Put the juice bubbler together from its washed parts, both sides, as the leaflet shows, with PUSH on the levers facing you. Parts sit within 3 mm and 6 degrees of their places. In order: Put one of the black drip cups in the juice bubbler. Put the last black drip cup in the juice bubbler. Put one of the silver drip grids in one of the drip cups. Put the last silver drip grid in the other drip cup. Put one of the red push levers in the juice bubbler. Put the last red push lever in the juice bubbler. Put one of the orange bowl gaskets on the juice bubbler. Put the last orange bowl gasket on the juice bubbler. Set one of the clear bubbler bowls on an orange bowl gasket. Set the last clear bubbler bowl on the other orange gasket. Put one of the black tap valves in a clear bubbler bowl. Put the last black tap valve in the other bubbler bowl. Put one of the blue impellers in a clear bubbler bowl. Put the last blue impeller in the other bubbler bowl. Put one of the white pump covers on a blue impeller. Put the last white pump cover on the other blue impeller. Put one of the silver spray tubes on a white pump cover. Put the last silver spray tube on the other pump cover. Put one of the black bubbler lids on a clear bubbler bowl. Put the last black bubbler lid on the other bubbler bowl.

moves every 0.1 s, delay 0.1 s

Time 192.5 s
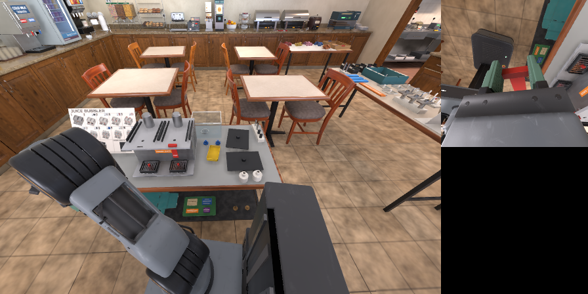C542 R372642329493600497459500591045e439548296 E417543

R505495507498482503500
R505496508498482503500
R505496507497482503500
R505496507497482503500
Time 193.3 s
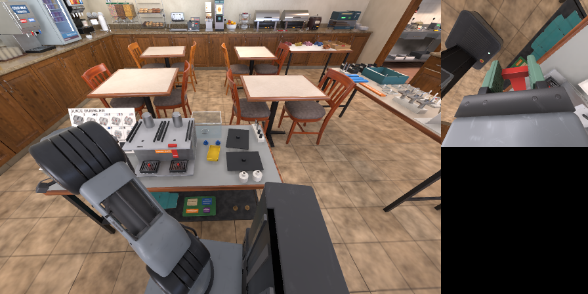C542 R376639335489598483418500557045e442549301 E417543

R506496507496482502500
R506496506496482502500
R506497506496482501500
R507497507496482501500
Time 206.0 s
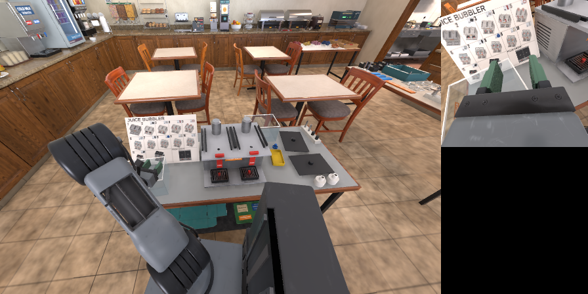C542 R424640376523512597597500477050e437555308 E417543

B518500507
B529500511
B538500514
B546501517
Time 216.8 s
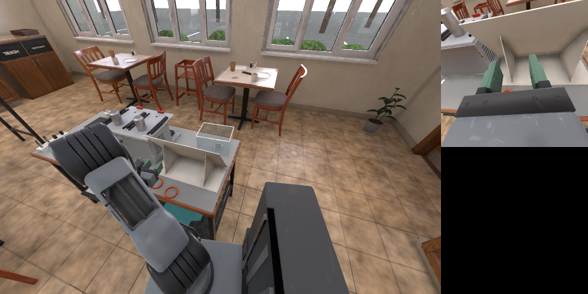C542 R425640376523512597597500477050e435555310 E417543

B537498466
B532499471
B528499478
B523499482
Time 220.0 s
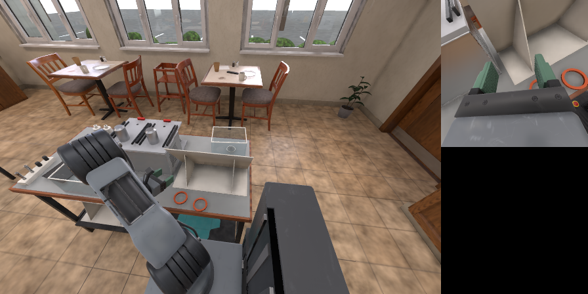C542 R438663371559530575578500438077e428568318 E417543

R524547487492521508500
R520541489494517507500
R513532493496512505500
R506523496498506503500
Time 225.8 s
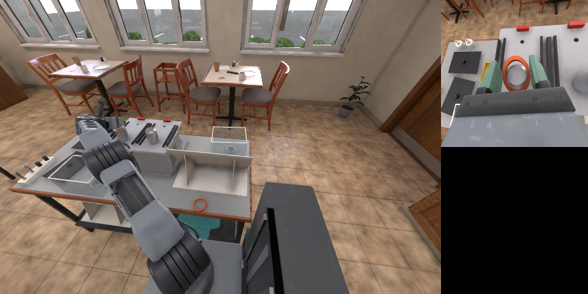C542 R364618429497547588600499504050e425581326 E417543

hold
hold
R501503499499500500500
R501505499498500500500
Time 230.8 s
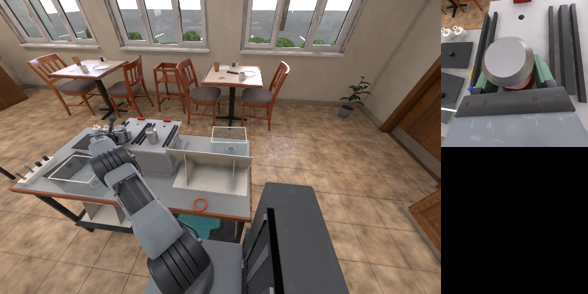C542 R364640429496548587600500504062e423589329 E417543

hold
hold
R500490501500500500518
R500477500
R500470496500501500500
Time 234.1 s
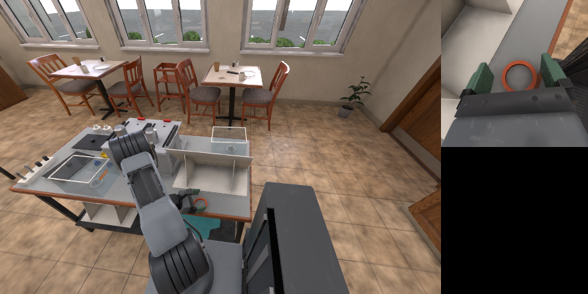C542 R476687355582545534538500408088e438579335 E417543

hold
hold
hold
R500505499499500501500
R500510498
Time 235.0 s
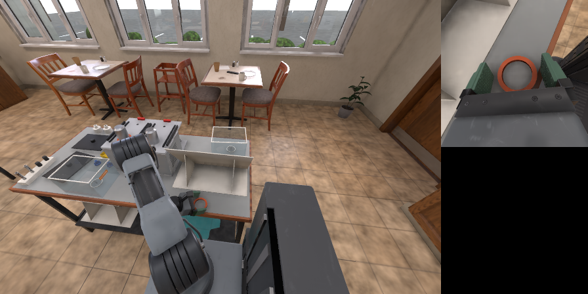C542 R476691354582546534538500408088e436583336 E417543

R500500500
R500500500500500500462
hold
hold
hold
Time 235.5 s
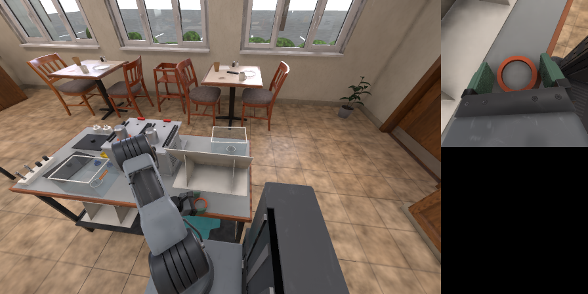C542 R476691354582546534538500408071e437583336 E417543

hold
hold
hold
hold
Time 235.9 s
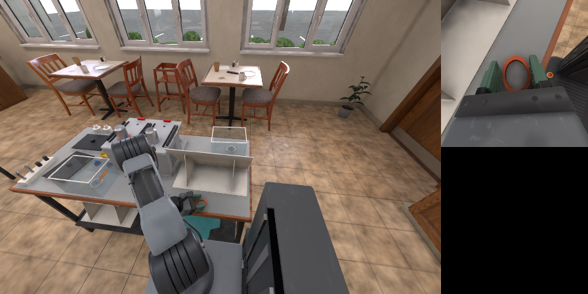C542 R476691354582546534538500408050e436583336 E417543

R500499500
R500494500
R500489500
R500489500
R500491501
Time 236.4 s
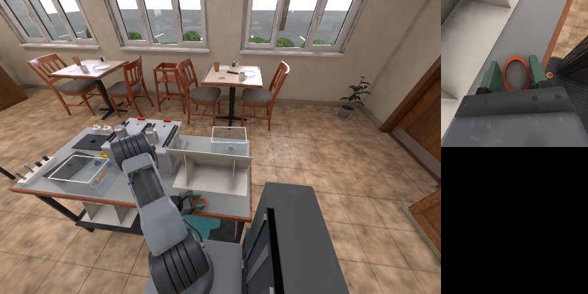C542 R476688354582546534538500408050e437580335 E417543

R500494500
hold
R500500500
hold
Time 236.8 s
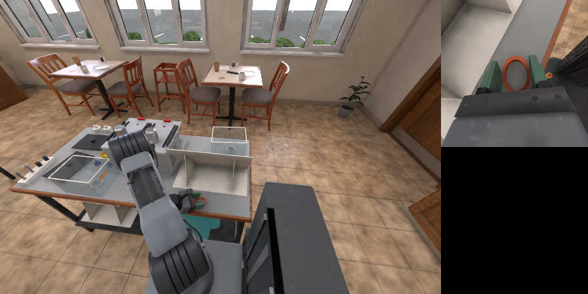C542 R476686354582546534538500408050e438578334 E417543

R500498500
R497485501500499499500
R493470504500497499500
R483458510501494499500
R474451515501492499500
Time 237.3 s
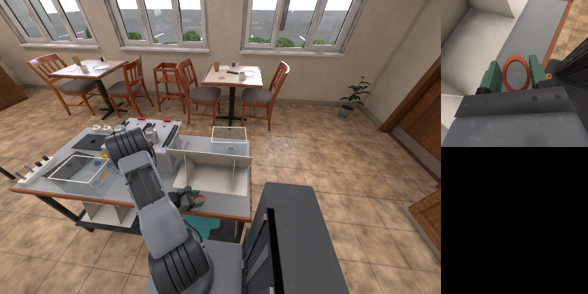C542 R473675356581545538543500410050e439568328 E417543

R468448517501490499500
R468448518501489498500
R468448518501489498500
R467447518501489498500
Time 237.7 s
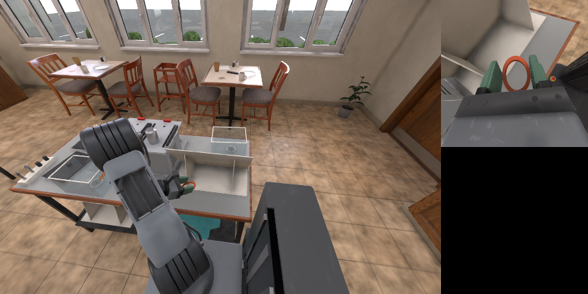C542 R459653364574544551556500417050e444553313 E417543

R467447517501489499500
R467447517501489499500
R466449520501488499500
R464452525501488499500
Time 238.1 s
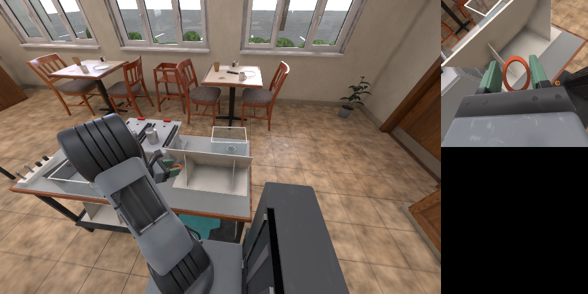C542 R444630372565542563570500428050e451545301 E417543

R464461534500487499500
R464471544500486500500
R465480551500486501500
R466487554499486501500
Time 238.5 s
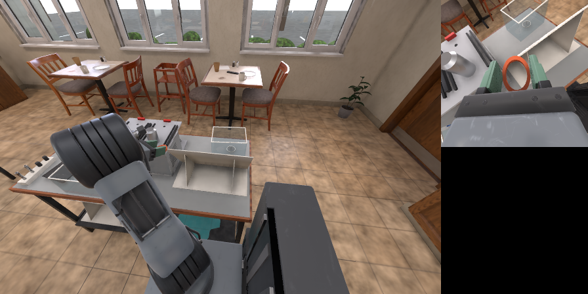C542 R430617387554543573581499441050e450546302 E417543

R467493556499486501500
R468497556499486501500
R470502553498486501500
R473506547498487501500
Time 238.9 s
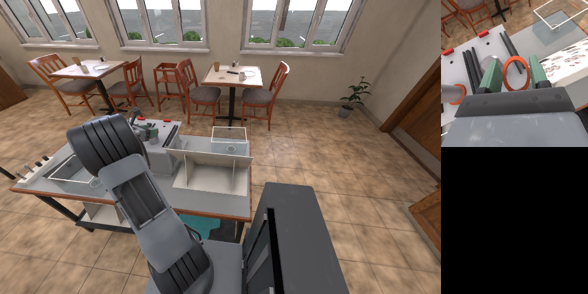C542 R415614413536546581592499460050e445553313 E417543

R480511535499490501500
R488514521500494501500
R495510509500497501500
R499505503
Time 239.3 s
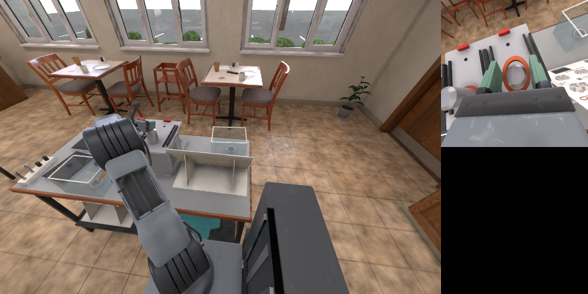C542 R409619423527547584595499469050e442559320 E417543

R500501501500499500500
R500501500
hold
R501503499
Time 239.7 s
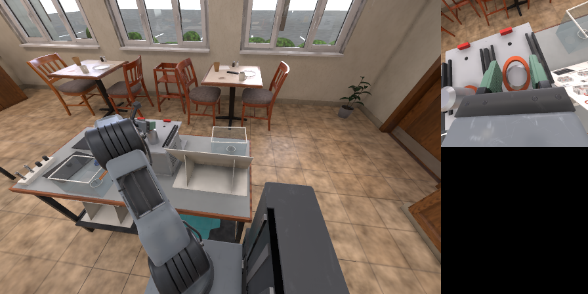C542 R409619424527547584595499470050e442560320 E417543

R501505499
R500506500
R500506500500500500512
R500505500
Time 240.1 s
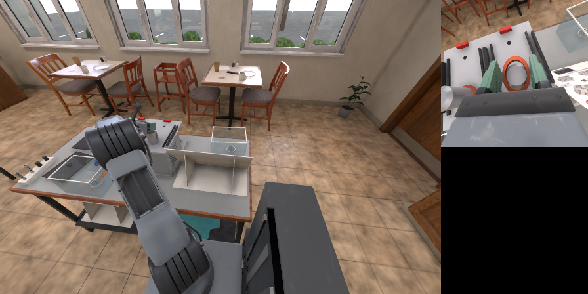C542 R409621423527547584595499470050e442560321 E417543

hold
hold
hold
hold
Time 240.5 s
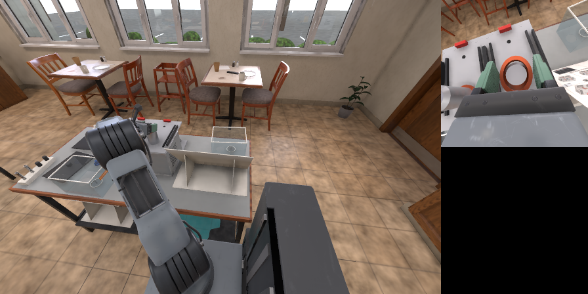C542 R409622423527547584595499470062e442560321 E417543

R500500500500500500497
R500501500
R500503500
R500506500
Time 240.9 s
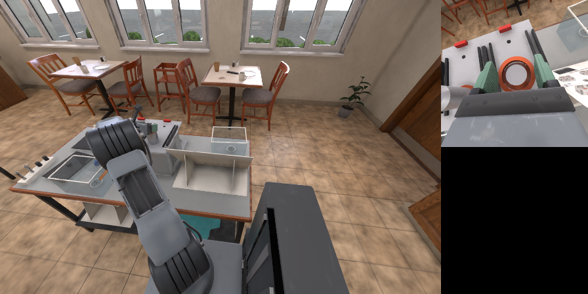C542 R409622423527547584595499470068e441561321 E417543

R500508500500500500490
R500512500500500500490
R500517500500500500490
R500521500
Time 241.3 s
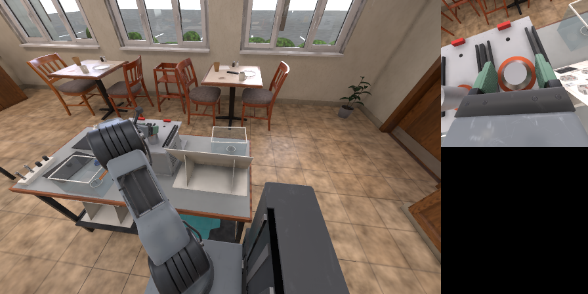C542 R409628423527547584595499470069e440562323 E417543

R500522500
R500522499
R500522499
R500520500
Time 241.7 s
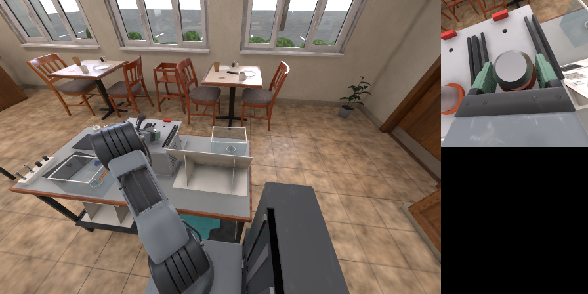C542 R409637423527547584595499470070e438566325 E417543

R500516500500500500512
R500509500
hold
R500501500
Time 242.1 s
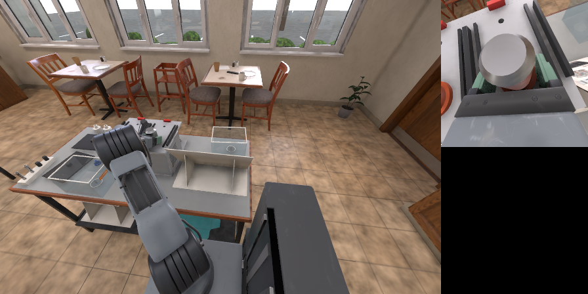C542 R409642423527547584595499470070e437568327 E417543

hold
hold
R500498500
R500488500
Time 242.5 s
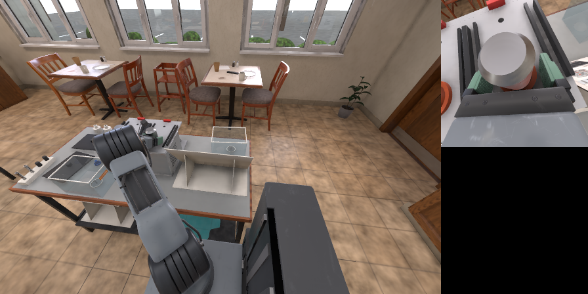C542 R409642423527547584595499470082e437568326 E417543

R500479500
R500484500
hold
R500500500
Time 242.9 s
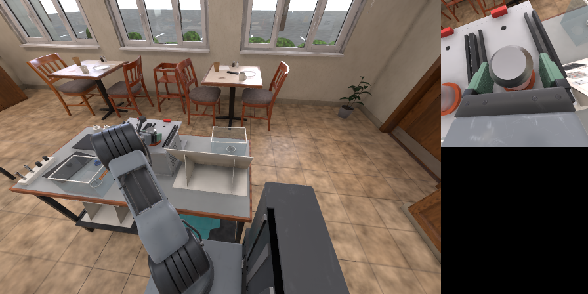C542 R409636423527547584595499470082e439566325 E417543

R500500500500500500480
hold
R500500500
hold
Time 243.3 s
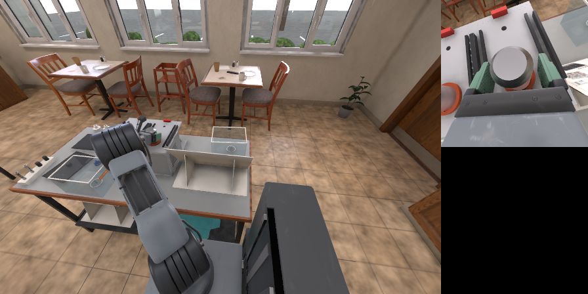C542 R409636423527547584595499470064e439566325 E417543

hold
hold
R500501500
R500506500
R500512500
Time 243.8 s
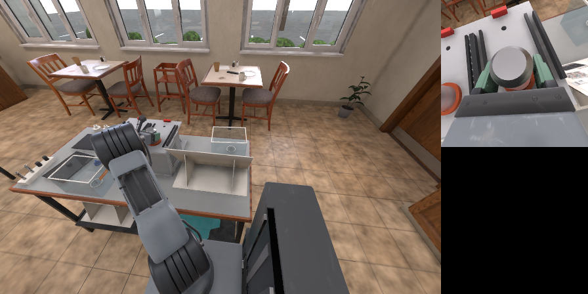C542 R409637423527547584595499470062e438566325 E417543

R500512500
R500508500
R500504500
hold
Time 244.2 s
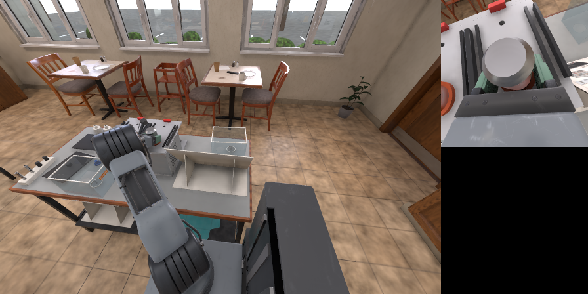C542 R409640423527547584595499470062e438568326 E417543

hold
R500488500500500500518
R500473500499501500500
R499458496497505501500
R498453492495510502500
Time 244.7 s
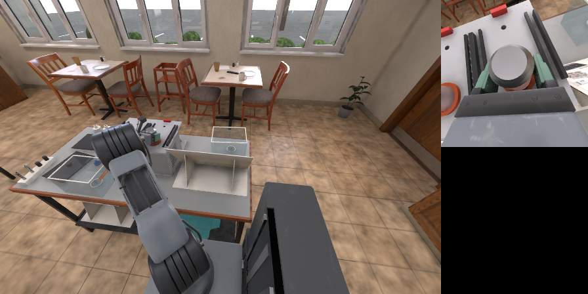C542 R409633423528548583595499469067e439564323 E417543

R501456487491518504500
R508464484487525507500
R522480486485530510500
R536495491484533512500
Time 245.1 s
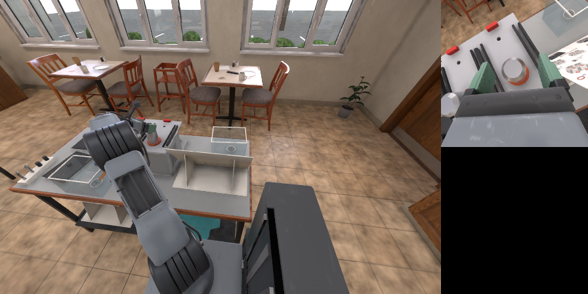C542 R413615417548565560578500438080e440562322 E417543

R545507497485535515500
R547513500488535517500
R545515502490535519500
R541514504492535520500
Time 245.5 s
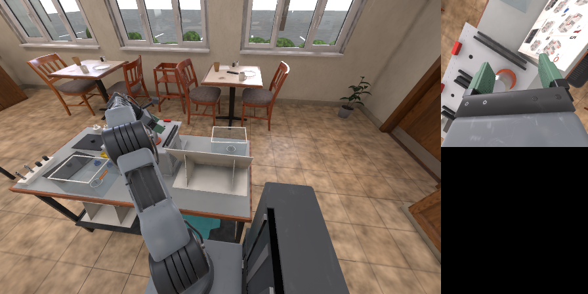C542 R432619416549585519537500407080e447568332 E417543

R537512506495535521500
R534511509498535521500
R532511513501535521500
R531512516503534520500
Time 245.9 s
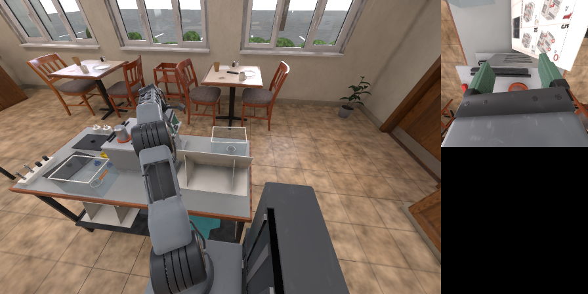C542 R447624420523597496484500401080e458574340 E417543

R531513520506534519500
R532514524508535519500
R532514527511535517500
R532515530513535515500
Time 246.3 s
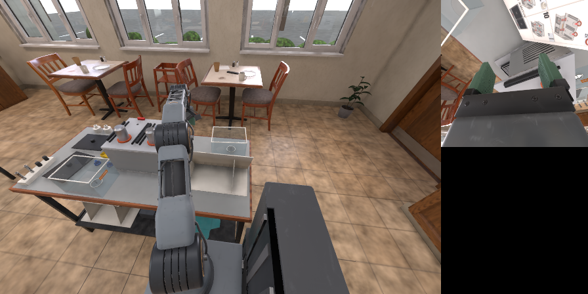C542 R459629428497600501442499418080e470576344 E417543

R532516533515536513500
R532518536517536511460
R534523538519535508460
R534527537520534506460
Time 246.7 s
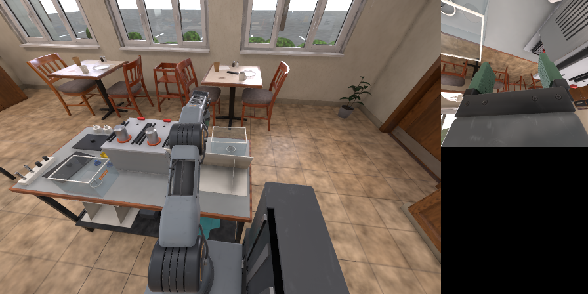C542 R473637443486595529408499460080e478578345 E417543

R531532534519530503500
R526534529517524501460
R516531519512516500460
R507524509506508499466
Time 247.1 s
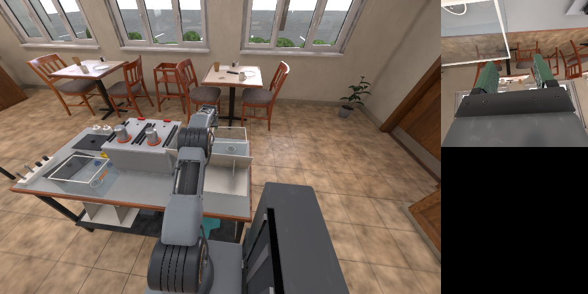C542 R486651457499584555400499501055e481586348 E417543

R502513502
R499505500501500499500
R499500500
hold
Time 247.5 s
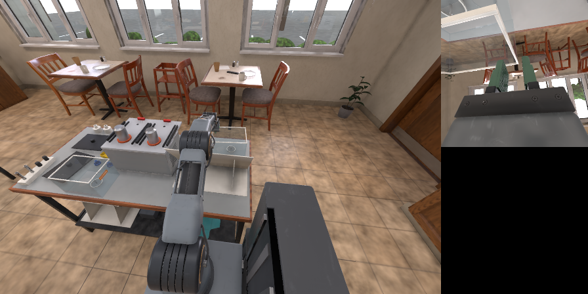C542 R487656458502582558400499505026e480587349 E417543

R499502500
R499509499
R499517498501499499500
R500523499
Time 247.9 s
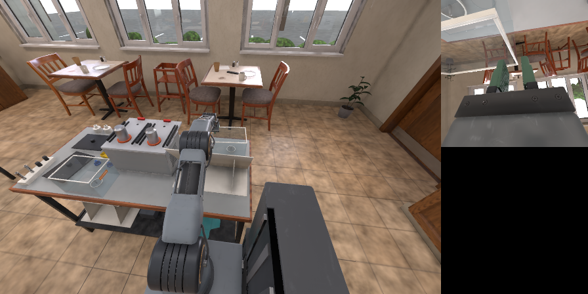C542 R486659458503581558400500505026e480588349 E417543

R500525500500500500500
R500523500
R500517500
R500509499
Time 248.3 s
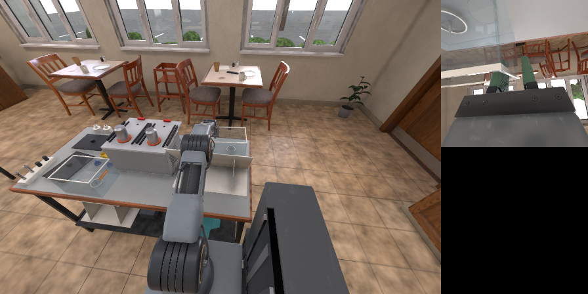C542 R487668457503582558400500505026e480594351 E417543

R500503500
hold
R500500500500500500474
hold
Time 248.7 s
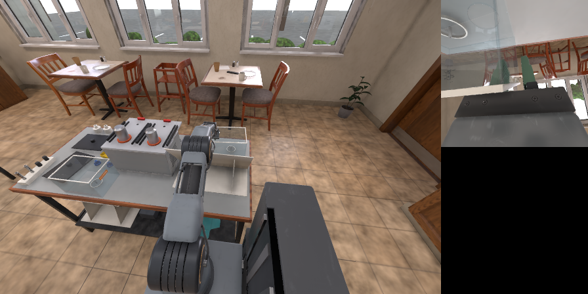C542 R487670458503581558400500505026e481594351 E417543

hold
hold
hold
hold
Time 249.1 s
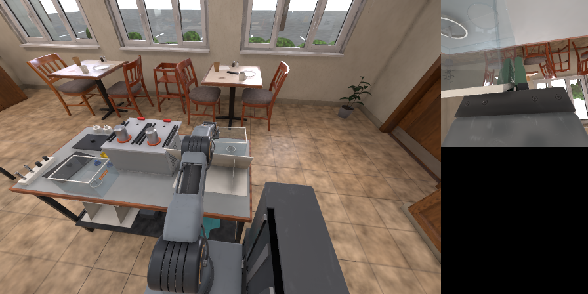C542 R487670458503581558400500505003e481594351 E417543

R500499500
R500493500
R500486500
R500482500
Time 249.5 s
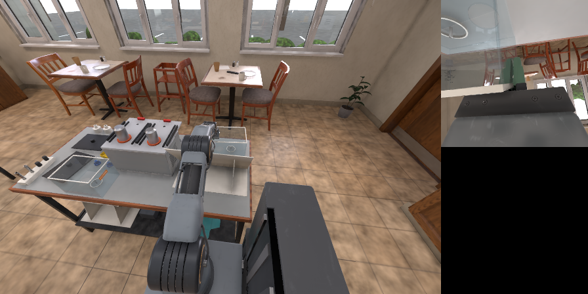C542 R486668457501582558400498505003e481593351 E417543

R501483499501500497500
R501490499
R500495500
hold
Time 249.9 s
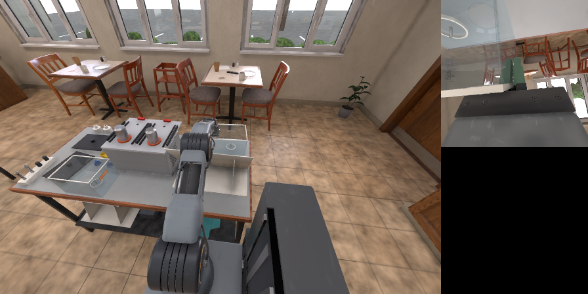C542 R486664457502581558400499505003e480590350 E417543

hold
R498483498500498497500
R493466495499495497500
R482452489499490498500
R472449482498486498500
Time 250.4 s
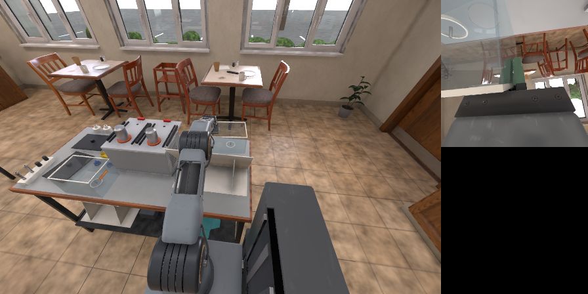C542 R484655456500582557400500500003e479582347 E417543

R466448479498483498500
R463449477499481498500
R462450476499480498500
R461451475500480498500
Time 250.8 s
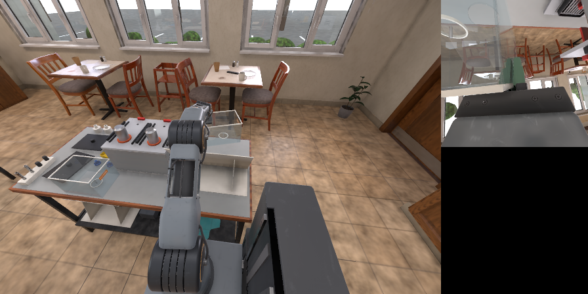C542 R467630446483583552405499470003e476567337 E417543

R460452474501479498500
R459454474501478499500
R458455473501478499500
R456456472502477500500
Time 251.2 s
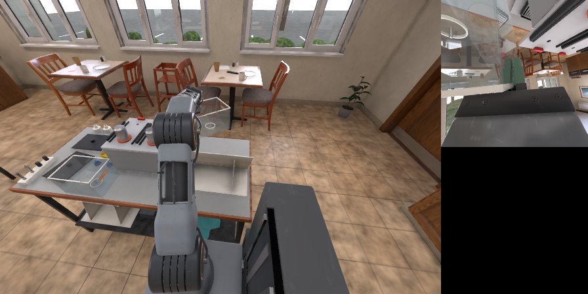C542 R449611435466583544420499441003e472557329 E417543

R454457471503476500500
R453461471503475501500
R448468469503473501500
R445477468502472500500
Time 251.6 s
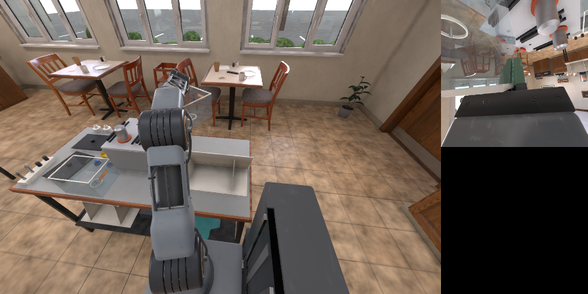C542 R431596424451581532443498418003e468553323 E417543

R446488468501472499500
R452498472501474498500
R464507480501480498500
R478511488501488499500
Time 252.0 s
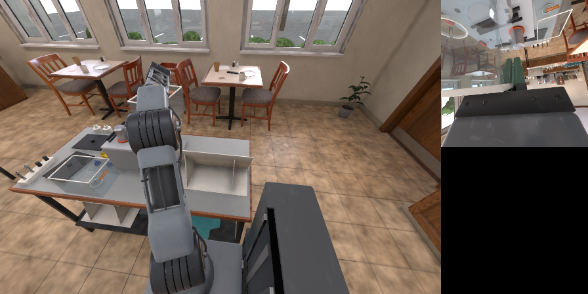C542 R410593411443582510481498402003e461555325 E417543

R491508494
R498502498502499500500
R500498500
hold
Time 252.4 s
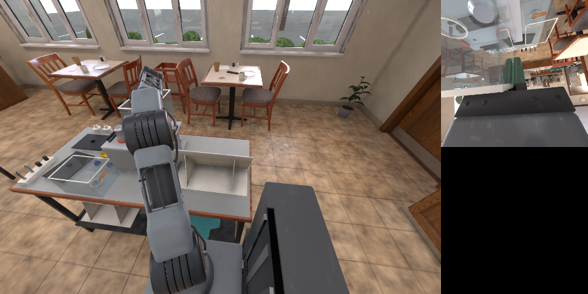C542 R406596409443582505488498401003e460556325 E417543

R500499501503500501500
R501500500504500501500
R501502500504500501500
R500510500504500501500
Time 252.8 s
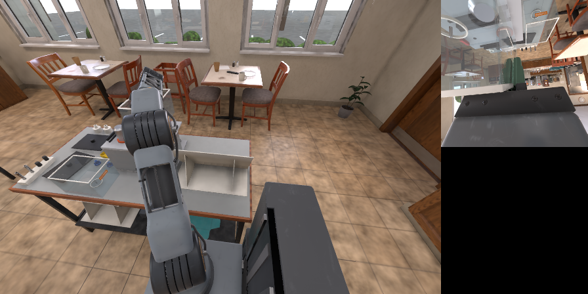C542 R406597409442581507488500401003e460555324 E417543

R500519500
R501523500
R500526502
R500524502
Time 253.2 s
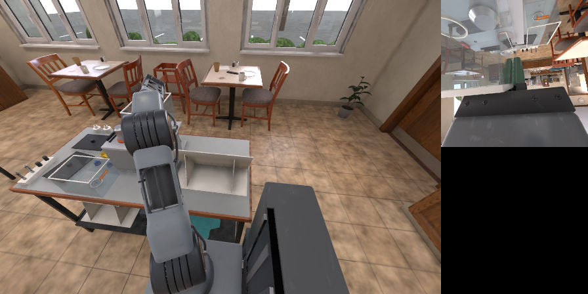C542 R406605408441581508488501401003e460555324 E417543

R501523501
R501521501
R500517501
R500509501
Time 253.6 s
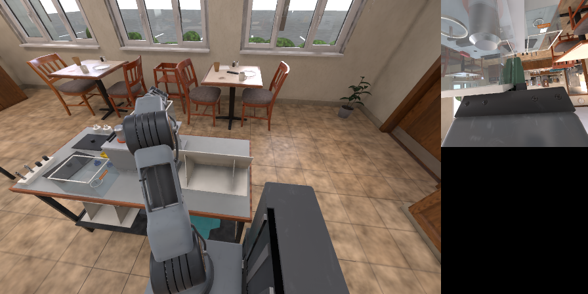C542 R406616409441580507488500401003e460557326 E417543

R500503500
hold
hold
R500500501500500501512
